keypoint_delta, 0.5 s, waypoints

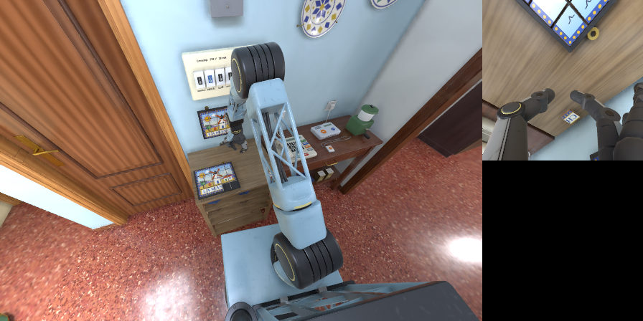R -21 816 745, 6 100 8, -84 0 55, 28, tips 0 -27 176, 30 124 157, 0 24 178, -30 125 157. Camera 894, 0 78 62, 100 0 0

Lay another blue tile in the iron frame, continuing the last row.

R552508591489500551467499475t500499500i500500500m500500500r500500500
